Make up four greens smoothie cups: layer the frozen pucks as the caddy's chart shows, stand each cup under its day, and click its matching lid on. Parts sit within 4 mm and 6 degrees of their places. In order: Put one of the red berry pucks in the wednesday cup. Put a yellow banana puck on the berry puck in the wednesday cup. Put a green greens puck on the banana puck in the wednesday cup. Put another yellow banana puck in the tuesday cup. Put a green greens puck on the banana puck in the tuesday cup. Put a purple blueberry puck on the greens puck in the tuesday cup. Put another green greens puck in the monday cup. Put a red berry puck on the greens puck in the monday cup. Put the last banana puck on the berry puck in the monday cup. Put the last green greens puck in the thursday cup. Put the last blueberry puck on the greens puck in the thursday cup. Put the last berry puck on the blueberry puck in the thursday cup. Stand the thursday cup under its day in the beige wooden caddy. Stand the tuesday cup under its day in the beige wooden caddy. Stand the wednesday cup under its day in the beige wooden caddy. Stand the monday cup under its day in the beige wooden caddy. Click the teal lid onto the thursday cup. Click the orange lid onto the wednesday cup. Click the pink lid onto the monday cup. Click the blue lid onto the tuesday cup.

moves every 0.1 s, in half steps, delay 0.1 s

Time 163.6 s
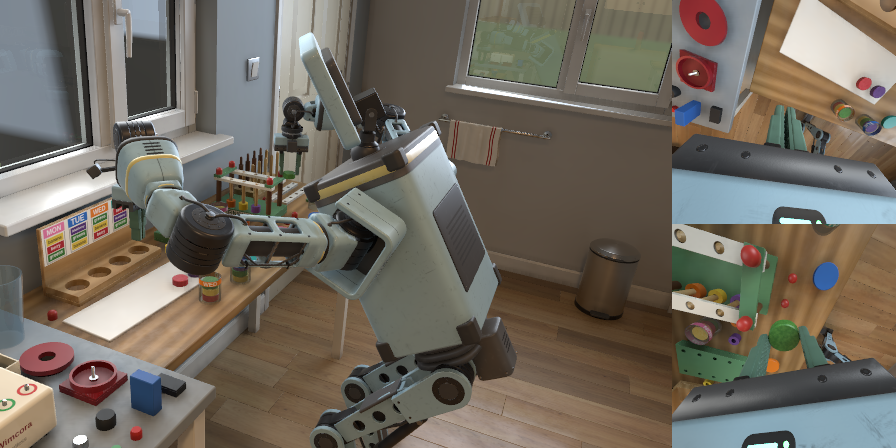C523 R477663734500600500599500515041e556614732 L406642542500600500522500598003e451612485

R550540588500498500500
R552542586
R552544586
R548542583502500499500
R544538578
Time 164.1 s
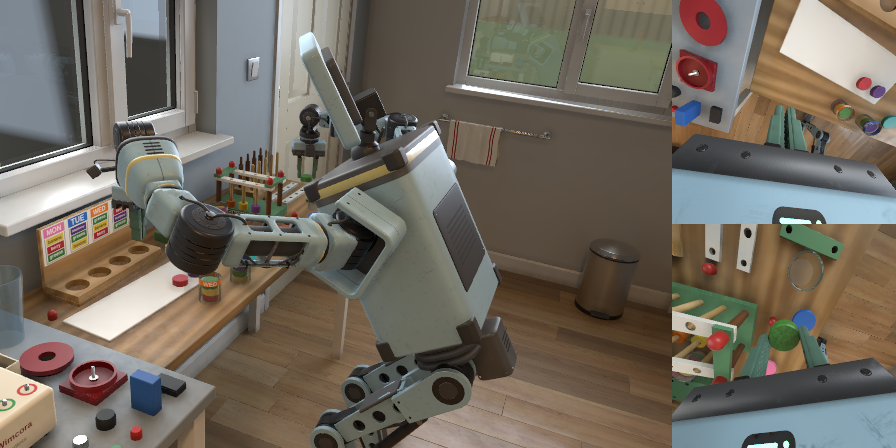C523 R489673755499600499599501516041e564619734 L406642542500600500522500598003e451612485

R535532564
R527526548
R519518529
R510512518
R505506509
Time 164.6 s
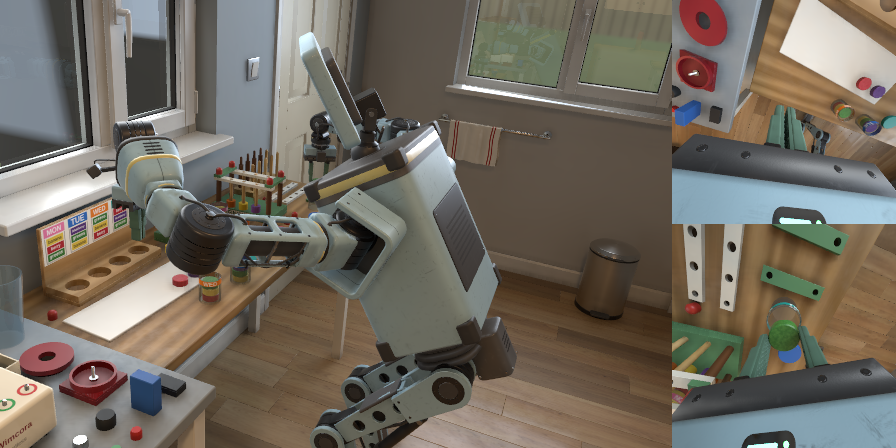C523 R498681770500600500599500516041e567623734 L406642542500600500522500598003e451612485

R501502504
hold
R500500500
hold
hold
R497512499
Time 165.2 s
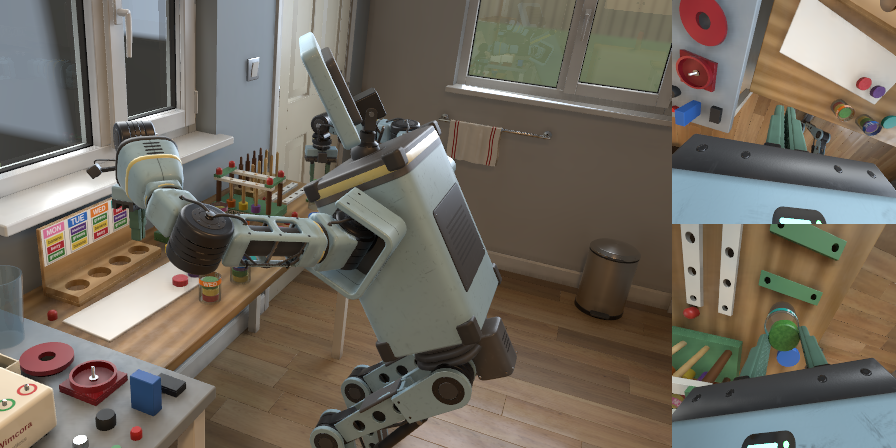C523 R499682771500600500599500516041e567623734 L406642542500600500522500598003e451612485

R497526497e492500501
R497530497e494498500
R497526497
R497518499
R498510501500500500510
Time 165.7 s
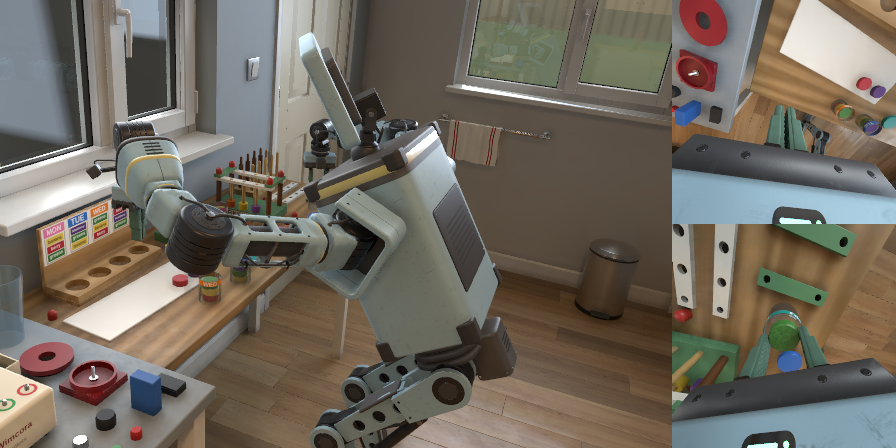C523 R498689771500600500599500516041e565623734 L406642542500600500522500598003e451612485

R500504500500500500505
hold
hold
R500500500500500500461
hold
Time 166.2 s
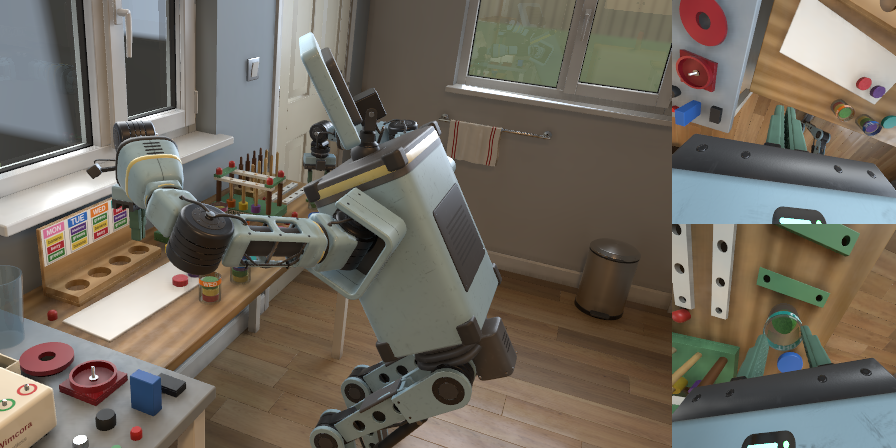C523 R498689771500600500599500516039e565624734 L406642542500600500522500598003e451612485

hold
hold
hold
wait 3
R498524501
R496546501
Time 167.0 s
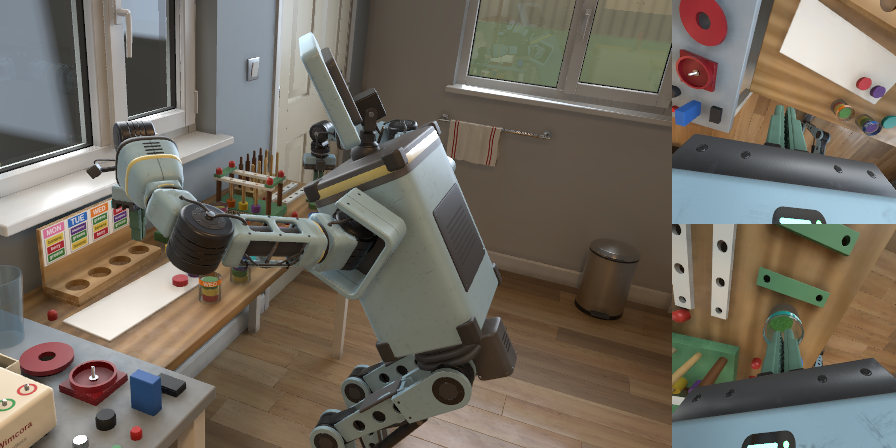C523 R498689771500600500599500516004e565624734 L406642542500600500522500598003e451612485

R498558501
R498554501
R500538500
R500520500
R502508499
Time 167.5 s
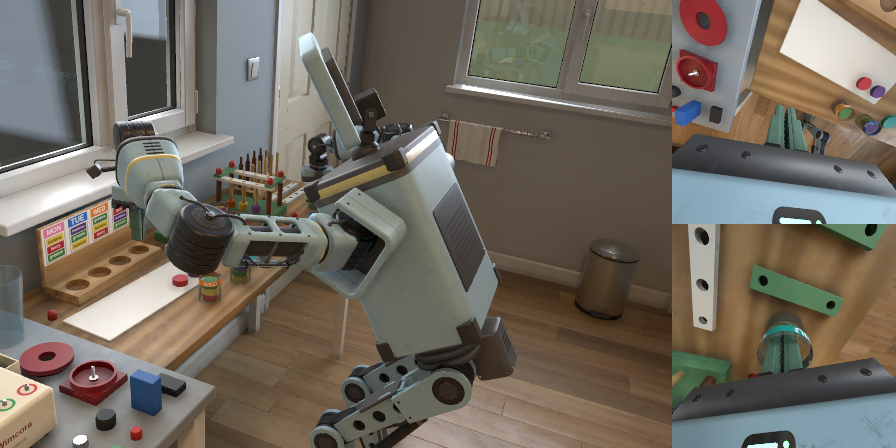C523 R497702771500600500599500516004e563627734 L406642542500600500522500598003e451612485

R504506499
R506506500
R508504499
R507498502
R504484501
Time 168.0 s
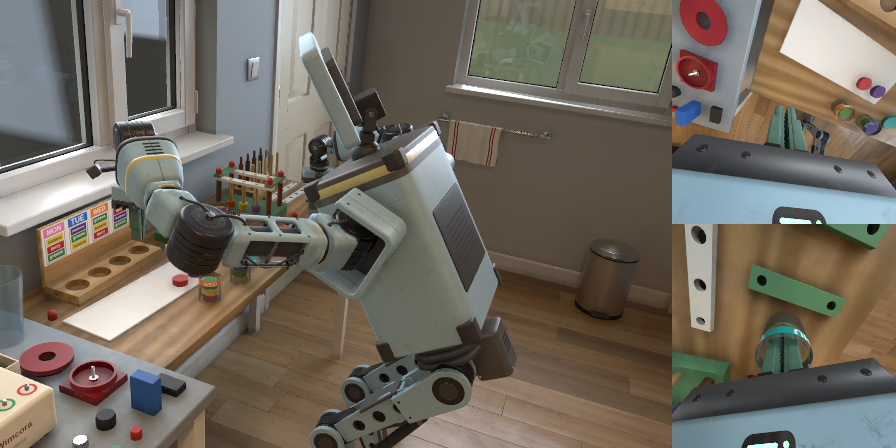C523 R498702771500600500599500516004e563627734 L406642542500600500522500598003e451612485

R500450500
R500424500
R500438500
R500468500
R500490500
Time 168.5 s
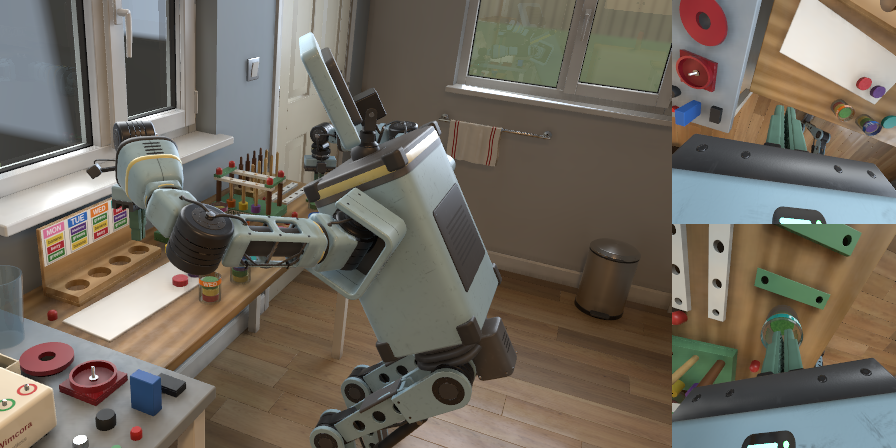C523 R499689771500600500599500516004e566625734 L406642542500600500522500598003e451612485

hold
hold
R495484491
R488468479500500500540
R477454459500500500540e499482498
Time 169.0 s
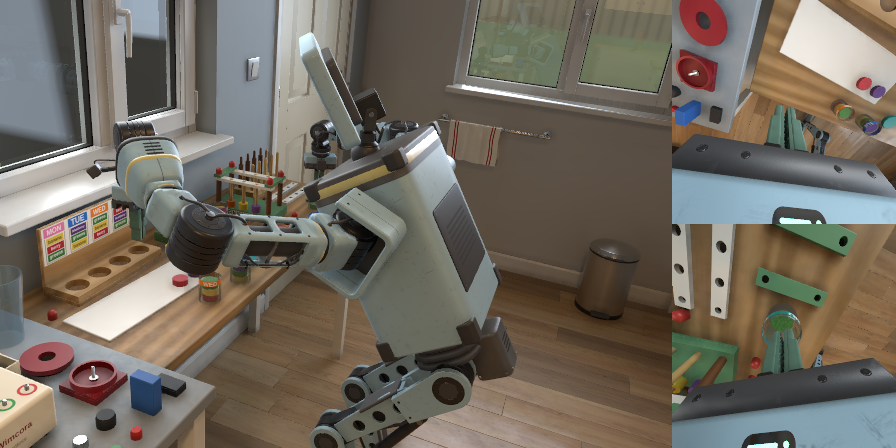C523 R498688770500600500599500516004e566624734 L406642542500600500522500598003e451612485

R469448441500500500540e495476498
R459448425500500500527
R455452416
R450450412
R451452409
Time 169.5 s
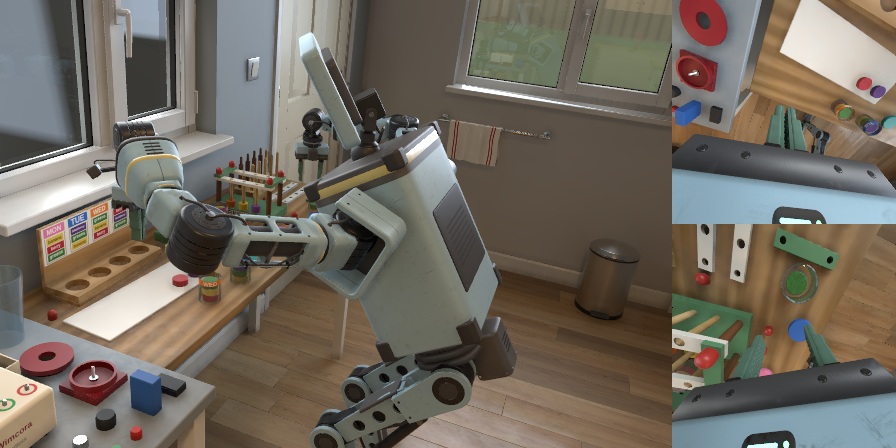C523 R489674754500600501599500516055e564619734 L406642542500600500522500598003e451612485

R451452409
R451456409e456464490
R450466405
R447480404
R447500404
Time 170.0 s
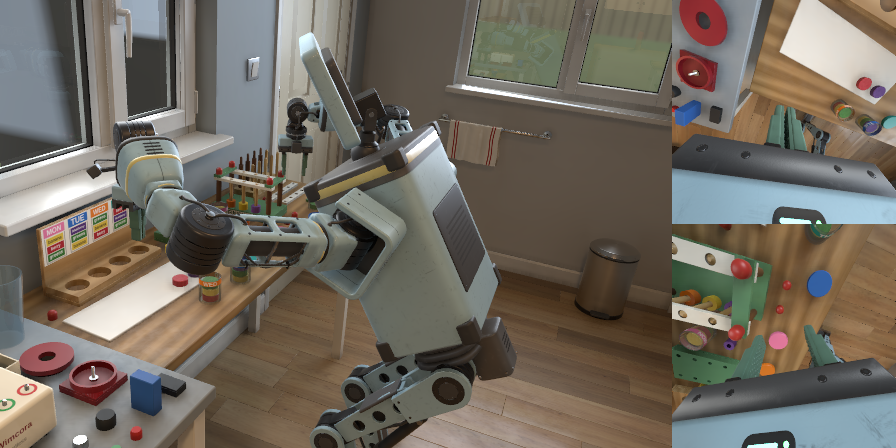C523 R475662727500600501599500516055e550610731 L406642542500600500522500598003e451612485

R447516404
R447524404e433490479
R449530404e429490474
R449532404e428492470
R447532404e427498467
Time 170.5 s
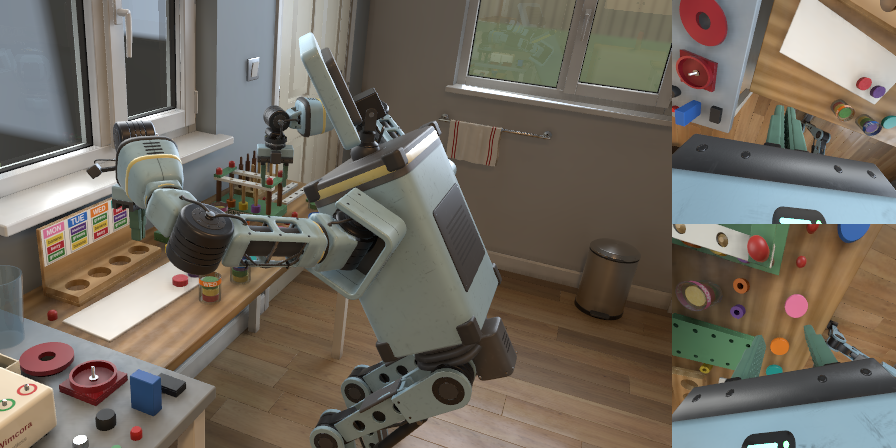C523 R461667701501600501599499516055e531608725 L406642542500600500522500598003e451612485

R448530406e425500461
R448532406e428504458
R448530406e423506449
R450532405e426512446
R449530404e427510439
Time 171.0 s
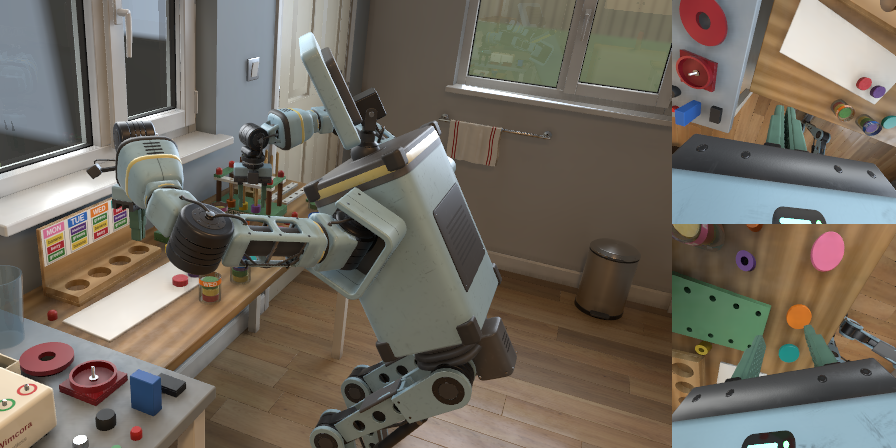C523 R447676675501600501599499516055e511609712 L406642542500600500522500598003e451612485

R449532404e430514434
R448530406e432516427
R448532406
R448530406
R450530405
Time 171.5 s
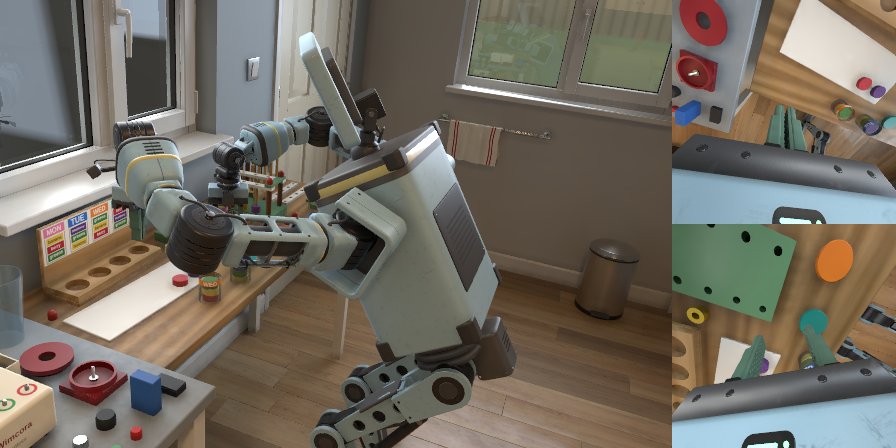C523 R433684650501600500599499516055e492614692 L406642542500600500522500598003e451612485

R451530409
R453528415
R463522430
R472516446
R482512466
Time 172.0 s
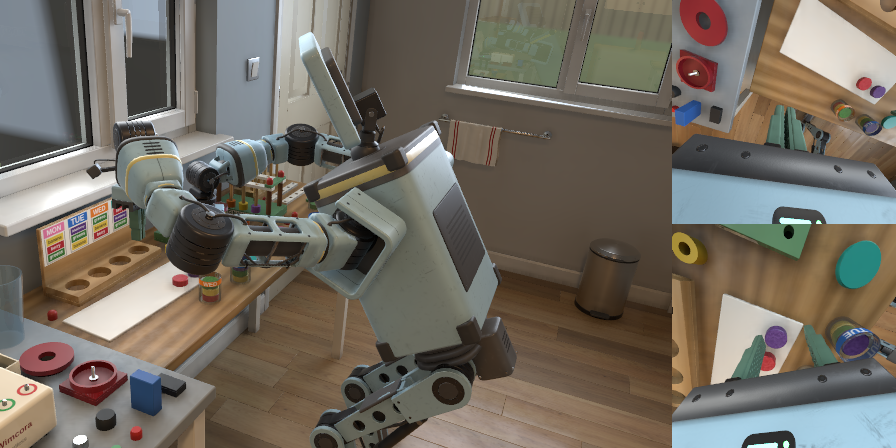C523 R422691628501600500599499516055e483622670 L406642542500600500522500598003e451612485

R486506479
R492504490
hold
hold
R500500500
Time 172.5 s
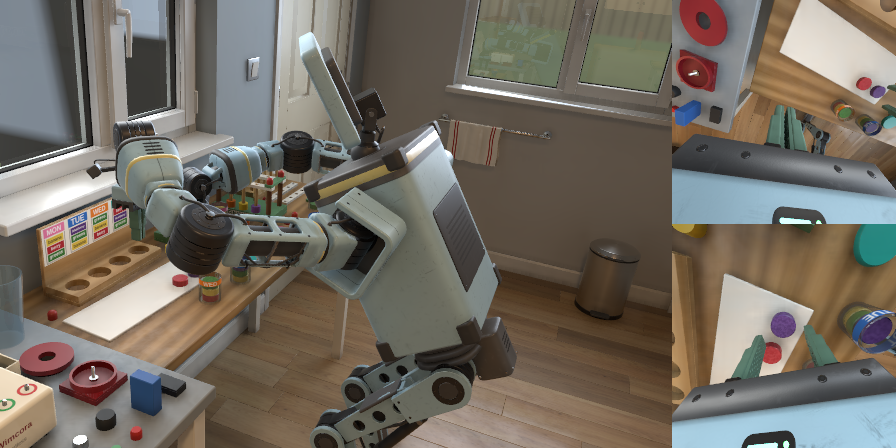C523 R419693624501600500599499516055e482624666 L406642542500600500522500598003e451612485

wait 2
R499518498
R499536498
R500544500
R500540500
R500528500
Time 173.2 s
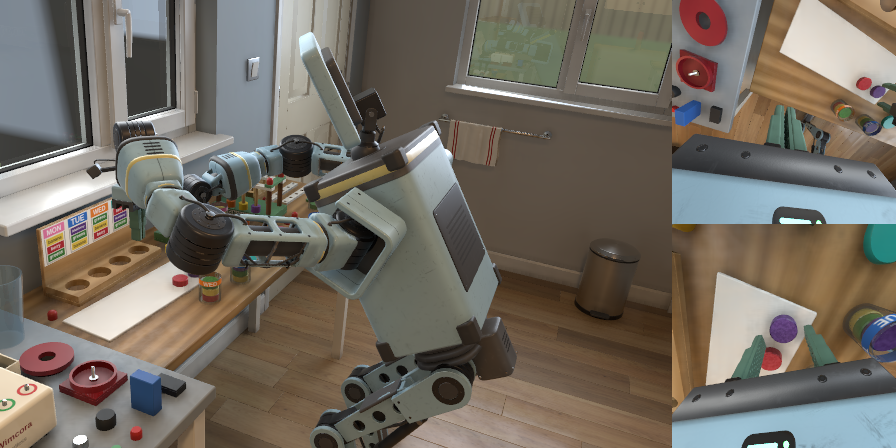C523 R419699623501600500599499516055e482627665 L406642542500600500522500598003e451612485

R500516500
hold
R500502500
R500500500501500502482
hold
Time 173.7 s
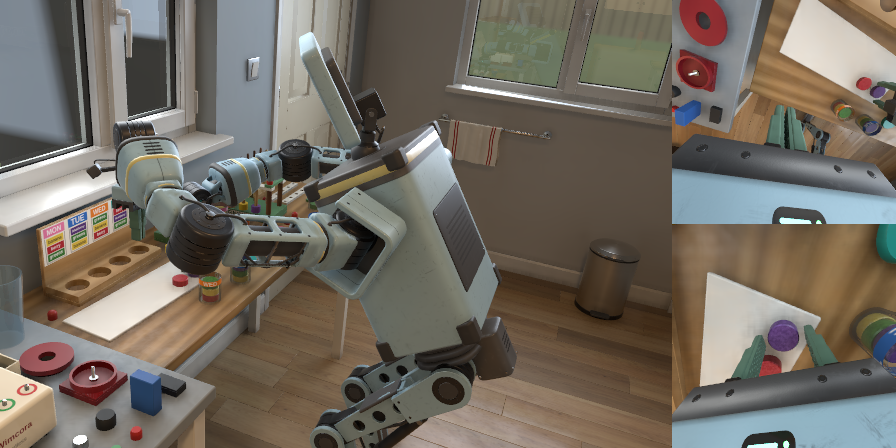C523 R419703623500600500599500516054e481630665 L406642542500600500522500598003e451612485

hold
hold
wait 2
R500480500
R502460506
R512442521e509456533
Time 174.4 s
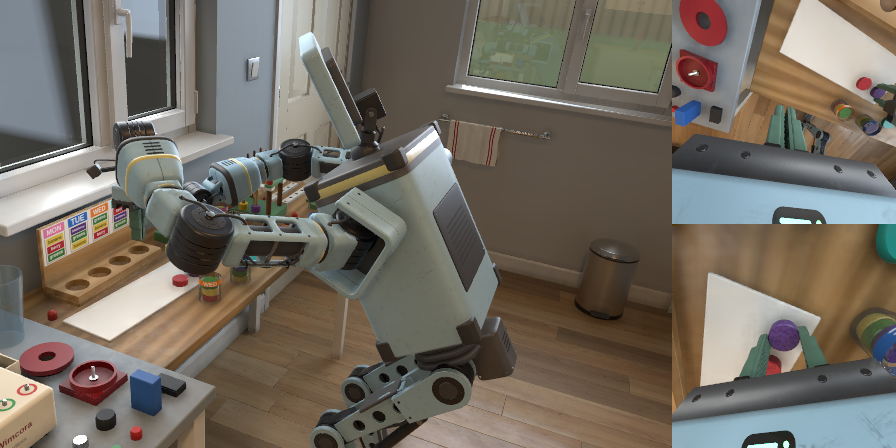C523 R419702623500600500599500516040e482629665 L406642542500600500522500598003e451612485

R523436541e517446553
R534446566499500498500e527452577
R547462585e537464597
R553474596e548468600
R552476598
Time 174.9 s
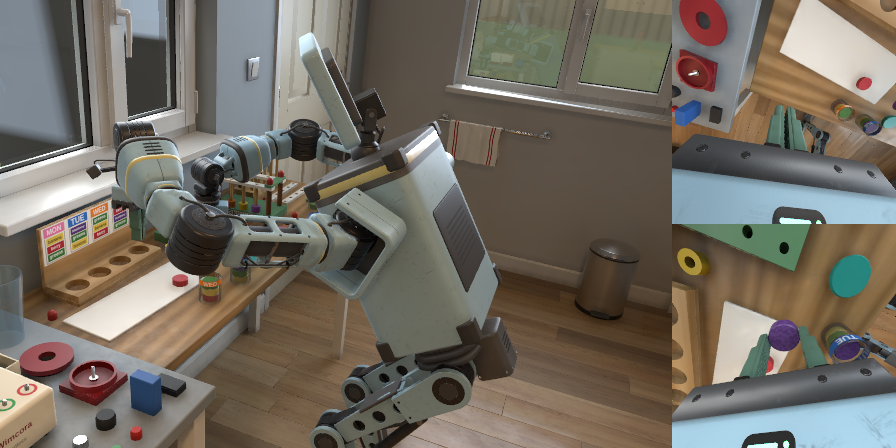C523 R428687639500600500599500516040e490616687 L406642542500600500522500598003e451612485

R554478598
R554476598
R554478598
R552478598e569482569
R552476598
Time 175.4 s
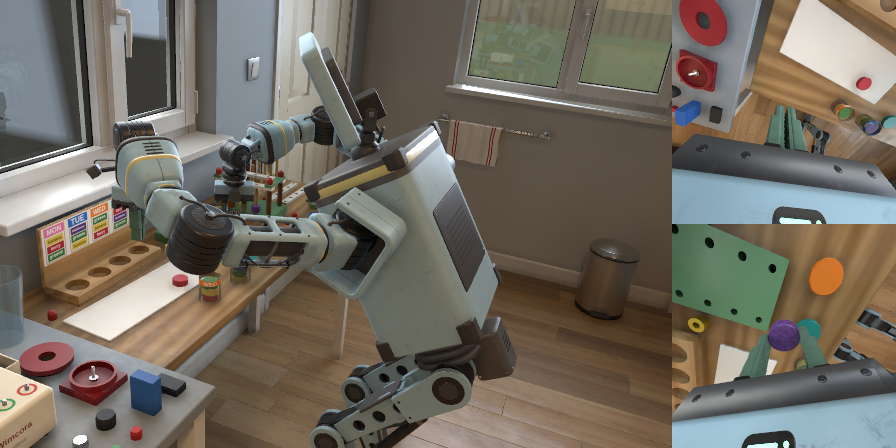C523 R442681666500600500599500516040e507611709 L406642542500600500522500598003e451612485

R552476598
R554478598
R552476598
R551476596e579496542
R551476596e577500537
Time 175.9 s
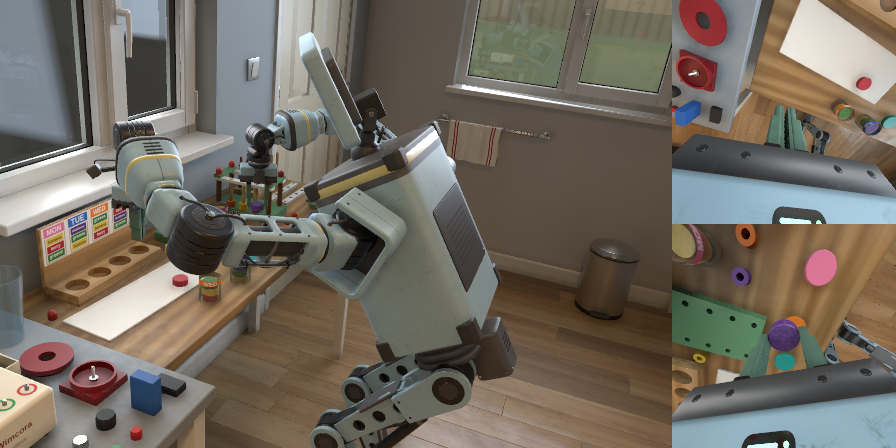C523 R456674692500600500599500516040e528610724 L406642542500600500522500598003e451612485

R554476598e577502532
R554478598e573506527
R552482598e572510523
R552486598e566512519
R552496600499500498500e558516515
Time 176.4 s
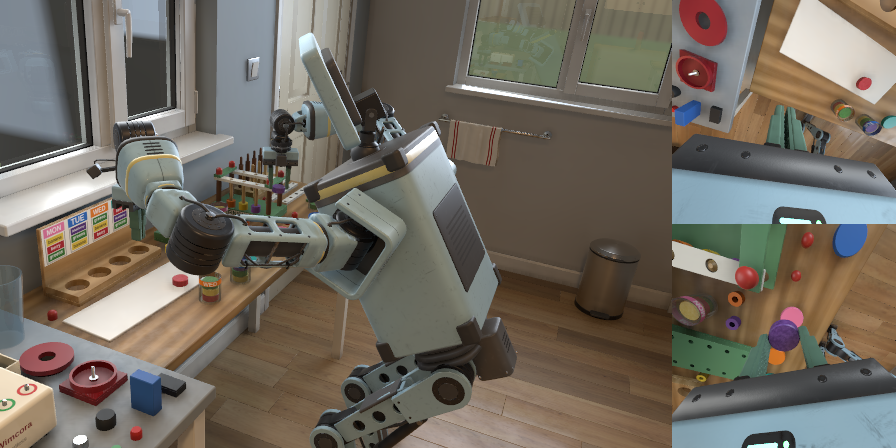C523 R469669715500600500599500516040e544611730 L406642542500600500522500598003e451613485

R554508598e560520513
R554520598e555524510
R551526596e545522507
R551530596
R551530596
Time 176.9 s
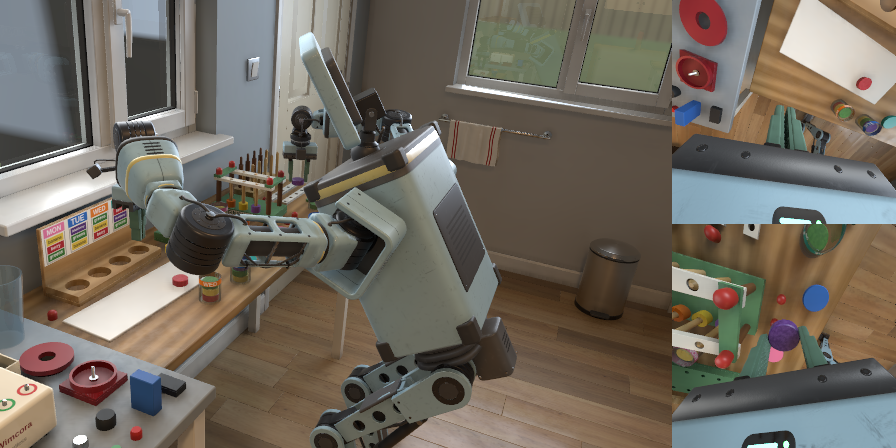C523 R484673744500600499599500516040e561618734 L406642542500600500522500598003e451613485

R550530593
R545528586
R537524570
R529520551
R518512534
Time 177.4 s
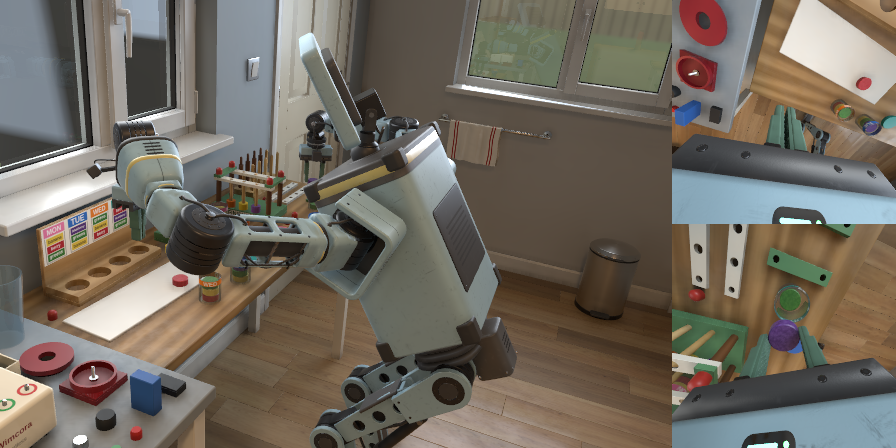C523 R495680765500600499599500516040e565622734 L406642542500600500522500598003e451613485

R512508521
R506504511
R502502506
hold
hold
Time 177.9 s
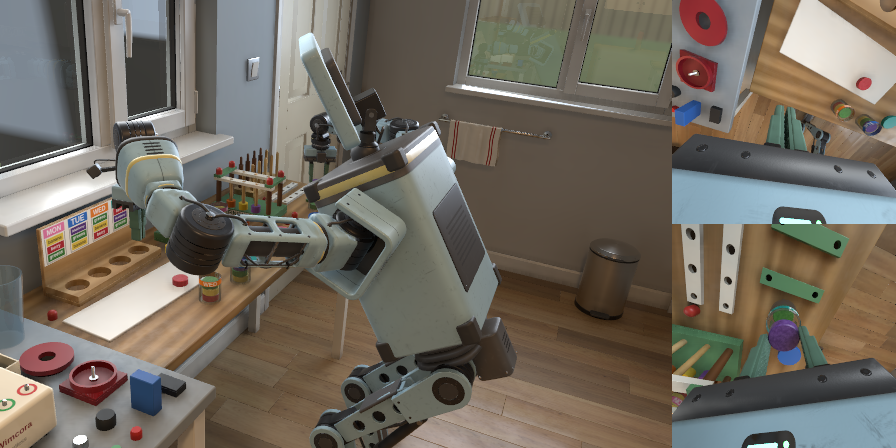C523 R498682771500600500599500516040e566623734 L406642542500600500522500598003e451613485

hold
hold
R500514500
R500526500e499498498
R500532500
R499526498
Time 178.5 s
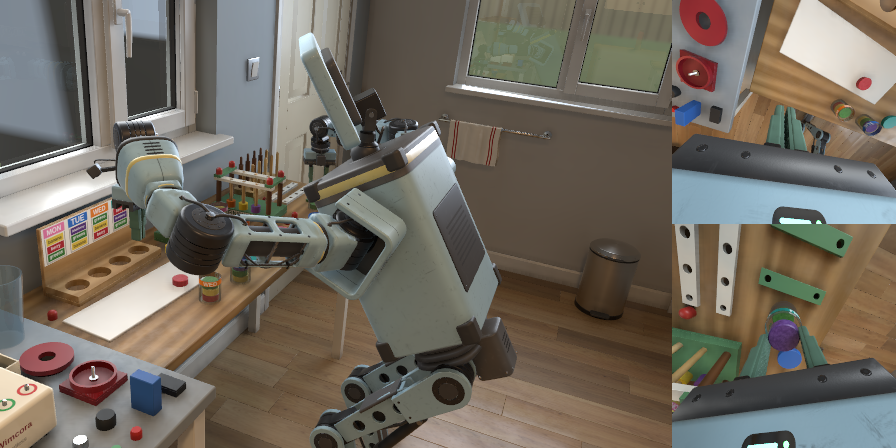C523 R498686771500600500599500516040e565623734 L406642542500600500522500598003e451612485

R502520499
R500510500500500500510
R500504500500500500506
hold
hold
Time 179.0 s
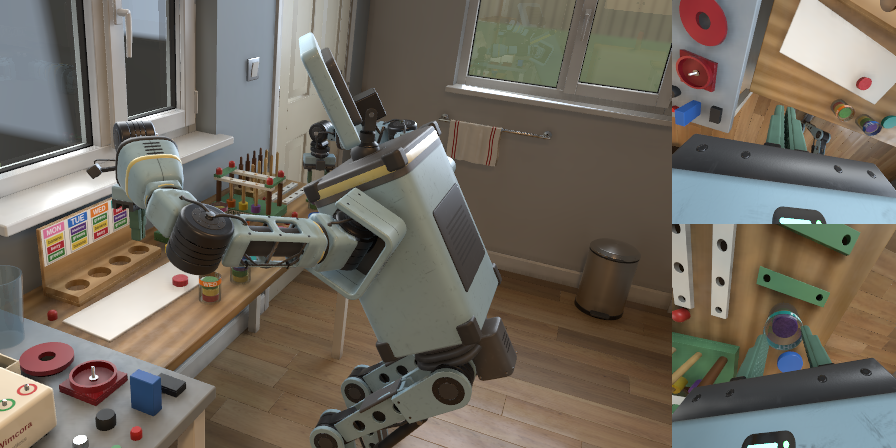C523 R498689770500600500599500516046e565624734 L406642542500600500522500598003e451613485

R500500500500500500460
hold
hold
hold
hold
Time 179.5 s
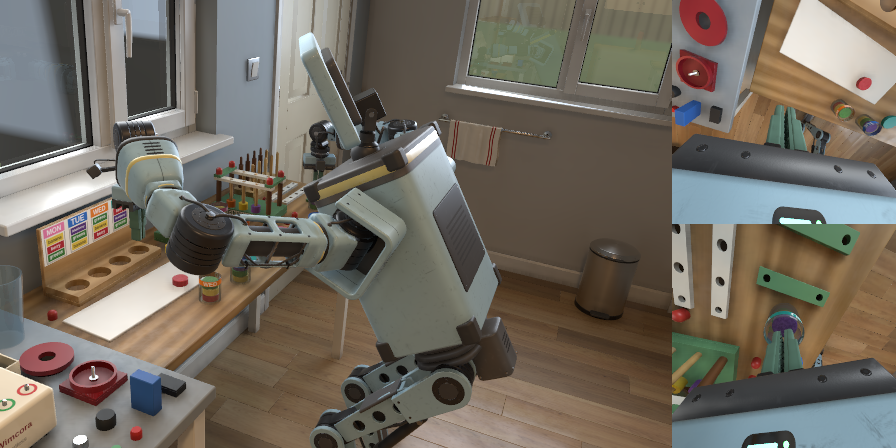C523 R498689770500600500599500516003e565624734 L406642542500600500522500598003e451613485

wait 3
R502526499
R502550499
R502548499
R500530500
R500514500
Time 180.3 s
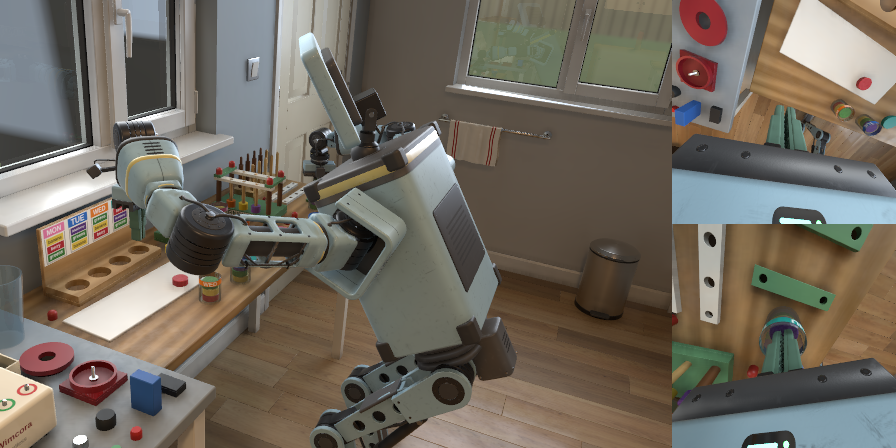C523 R498697770500600499599500516003e564626734 L406642542500600500522500598003e451613485

hold
R499506503
R499504503500500500500
R499498503
R499488503
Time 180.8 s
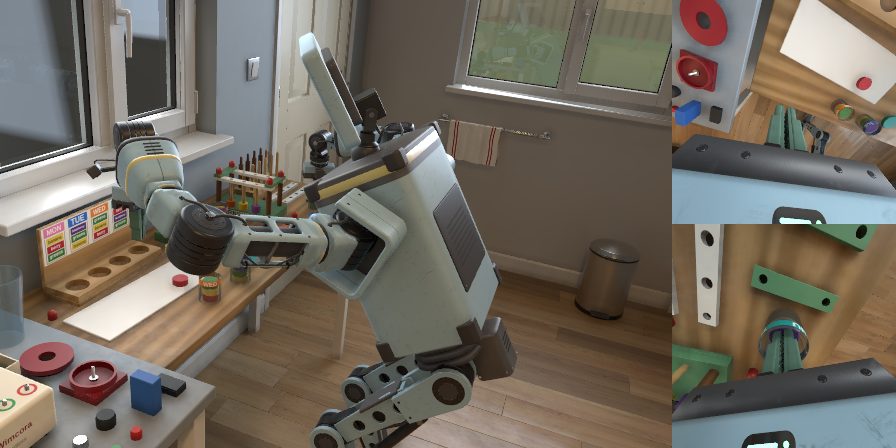C523 R498698770500600500599500516003e564626734 L406642542500600500522500598003e451613485

R501466502
R500450500
R500458500
R500480500
R500494500
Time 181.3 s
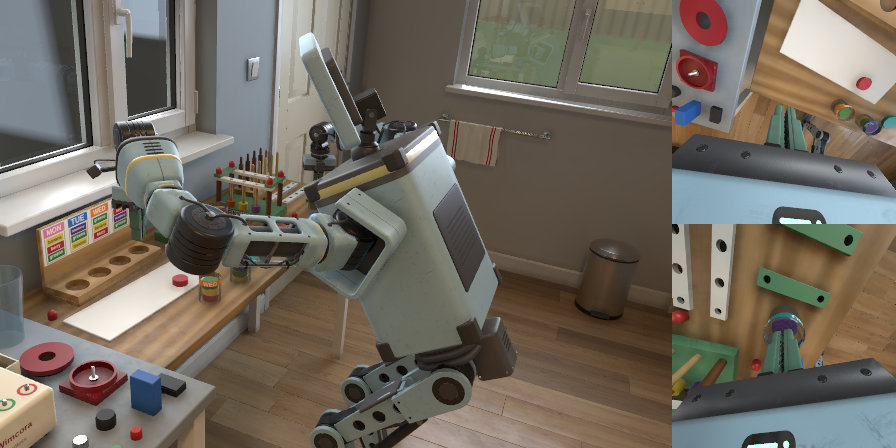C523 R498690771500600500599500516003e565624734 L406642542500600500522500598003e451612485

hold
hold
hold
R499484492500496500500 L501510515
R499466479500490500500 L502522531
R497450461500482500500 L506536547500502500500
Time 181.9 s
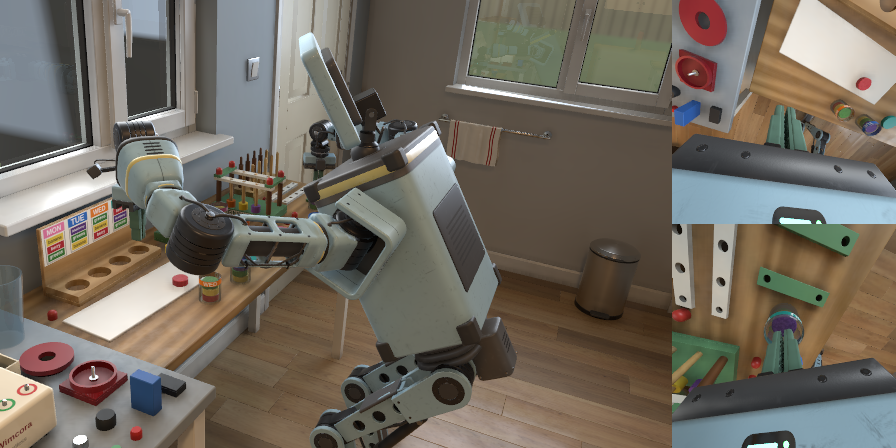C523 R498688770500600500598500517003e565624734 L406642543500600500521500598003e450613486

R495442444500476500500 L506546559500502500540
R492438431500470500500e520486497 L508554571500502500540
R491440420500464500500e514482497 L508560578500502500540
R492442416500462500500 L509562580502502499535
R493444415497462499500 L509562580502502499500
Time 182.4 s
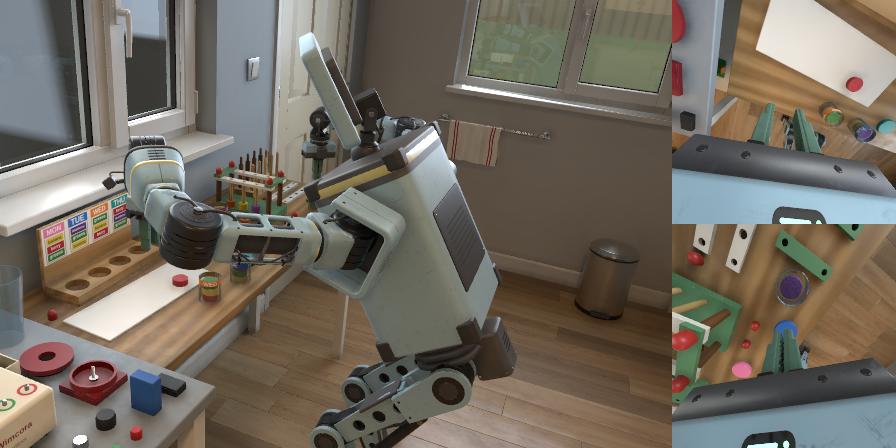C523 R496672755500600501591500540003e571621734 L408655559500600499523501597034e444615494

R493442415497462499500 L507560580e473508556
R491442414499460498500 L507560580501502502500
R492442416500462500500 L510560581
R492444416498462501500 L510560581502502499500
R493450426497466499500 L509560580
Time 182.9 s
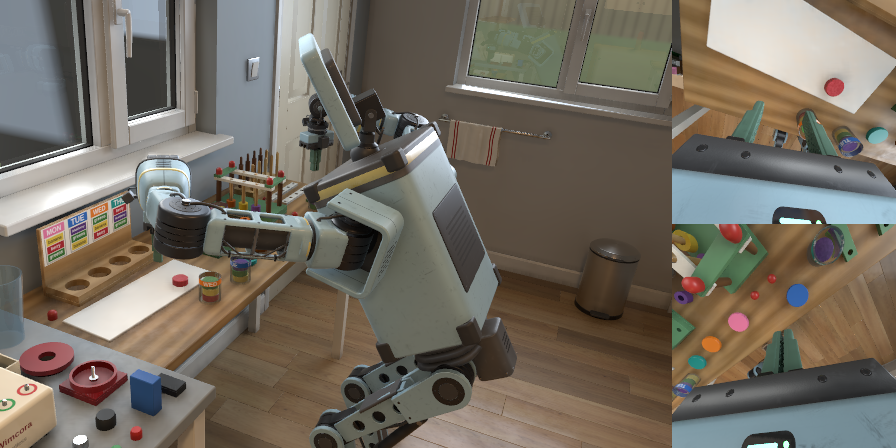C523 R495657732500600501571500570003e570617733 L410671581500600499524501597055e437619510

R493458439499472498500 L509560580502504499500
R495470457500480500500 L508558576
R499482473498488501500 L508554571
R500492487 L508544559
L506536547
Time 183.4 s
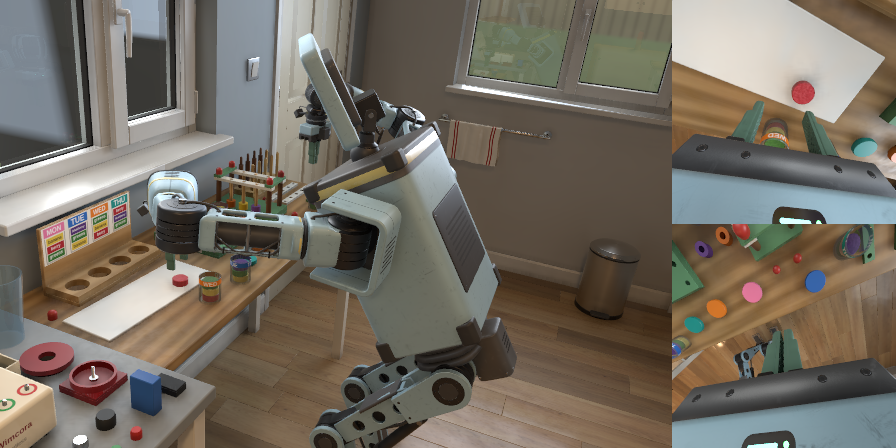C523 R493647718500600500554500584003e566613733 L412687601500600500526500596055e432626528

L502522529501502502500
L502514516
L501506508
hold
L501500502
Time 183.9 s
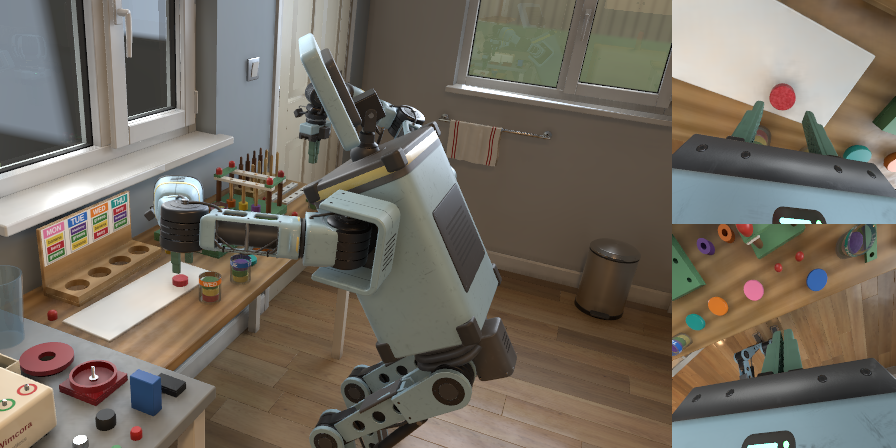C523 R493647717500600500553500585003e566613733 L412693609500600500527500596055e432630536

hold
hold
hold
L495516498e501502502
L490534495499500498500e500510506
L490542497
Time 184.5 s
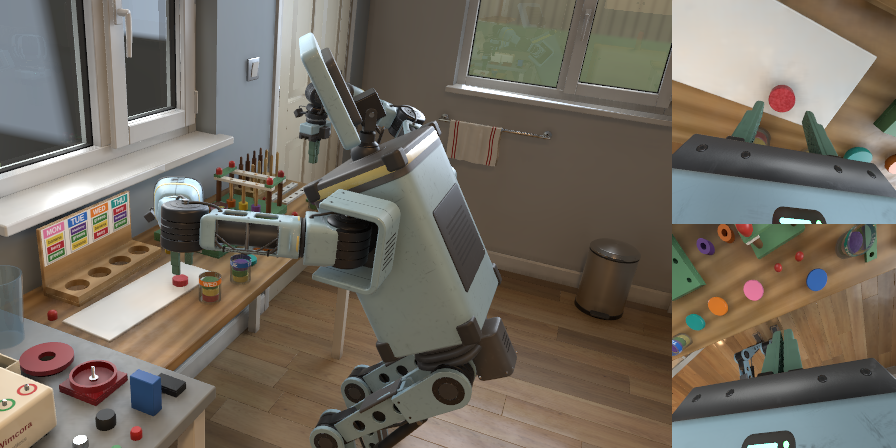C523 R493647717500600500553500585003e566612733 L412695609500600500527500596055e432630536

L495540498
L497524499
L500514500
hold
hold
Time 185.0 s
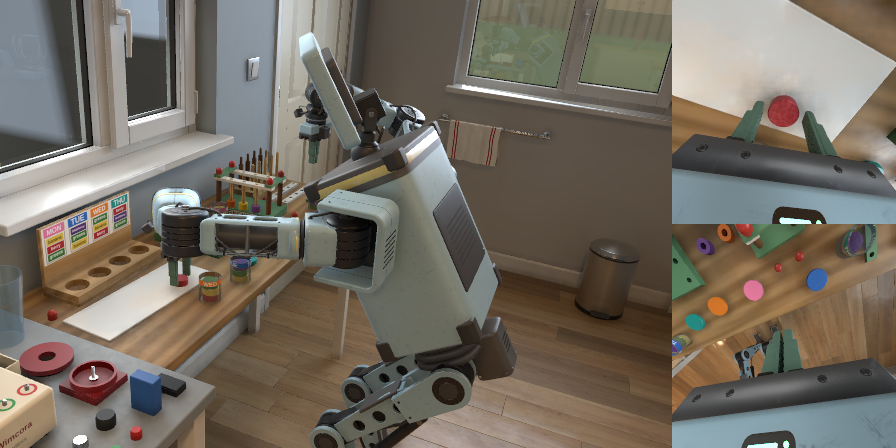C523 R493647717500600500553500585003e566612733 L411702608500600500527500596055e432633537

L500500500500500500482
hold
hold
hold
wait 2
L500482500
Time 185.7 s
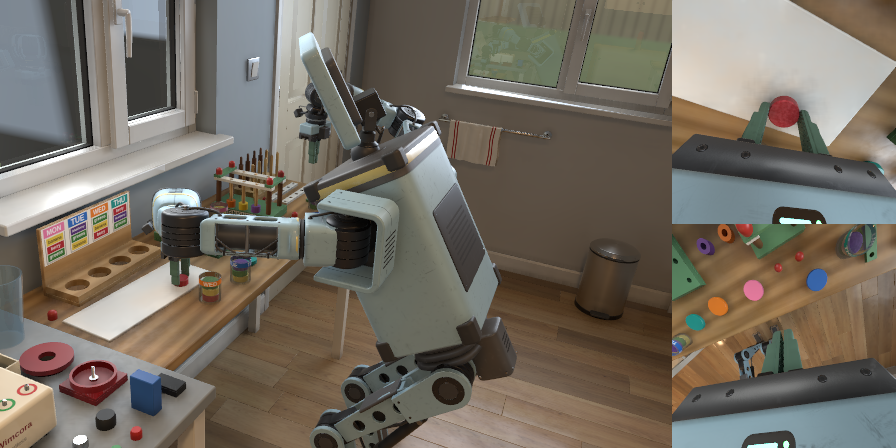C523 R493647717500600500553500585003e566612733 L411702608500600500527500596041e432634537

L500460500
L500434500
L499418498
L497402499
L498396501
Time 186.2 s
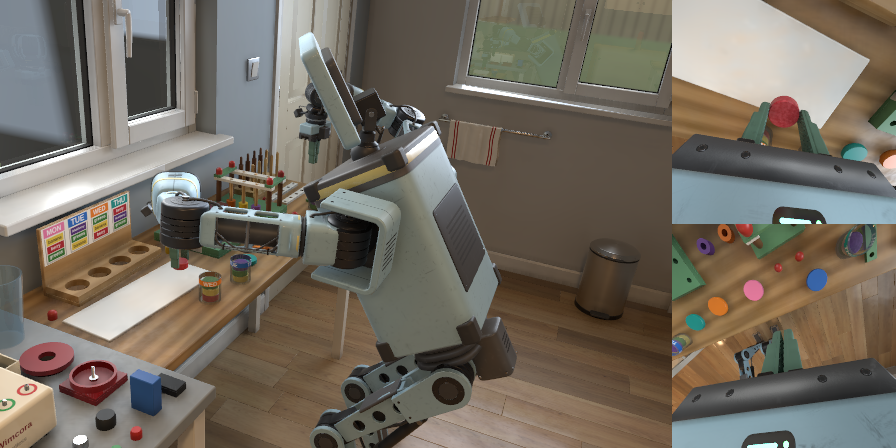C523 R493647717500600500553500585003e566612733 L411684608500600500527500596041e432625535

L501392502
Re500500500 L500394500e508444504
L498404501
L500422500
L500446500
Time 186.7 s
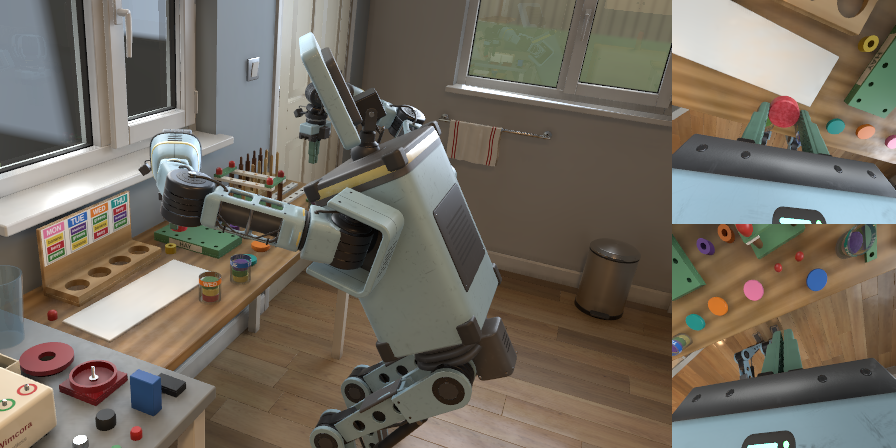C523 R493647717500600500553500585003e566612733 L411658608500600500527500596041e434612536

L500466500
L498484501
hold
L500500500
hold
hold
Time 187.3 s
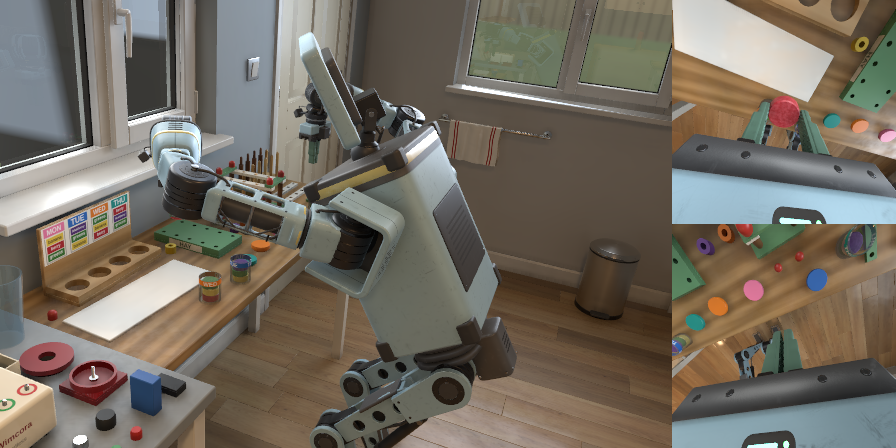C523 R493647717500600500553500585003e566612733 L411653608500600500527500596041e435610537

B502498494
B505494484
B508489472
B510485461
B513481451
